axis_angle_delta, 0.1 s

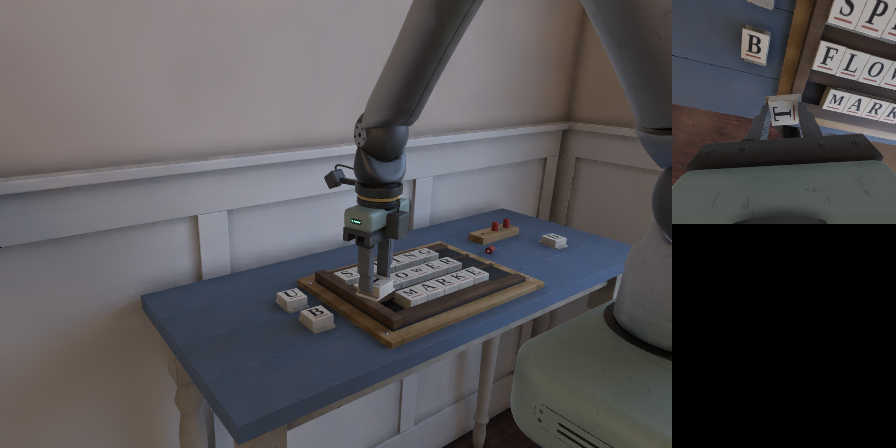R 391 182 890, 0 0 -100, 31 -95 0, 39. Base. Camera -154 639 1212, 78 -55 -31, -57 -82 1

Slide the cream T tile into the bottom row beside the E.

position: 0.3 -6.2 0.0; rotation: -0.01 0.00 -1.00 21.3; gripper: 3.0
base: 0.0 0.0 0.0
